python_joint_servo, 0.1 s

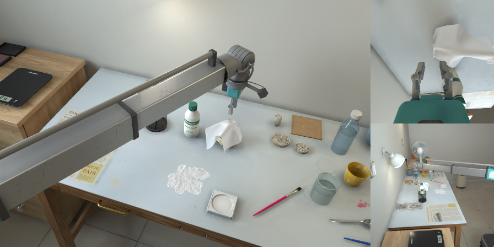R joints 29 293 293 0 -90 -112, 985 -514 112, 0 0 -100, -99 12 0, 30. Torso joints 558. Camera 90 -616 843, 71 21 -68, 32 -95 3
arm.servo_j([0.503, 0.293, 0.293, -0.001, -1.566, -1.954])
arm.gripper.move(0.030)
torso.move(0.558)

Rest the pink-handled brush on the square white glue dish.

pass
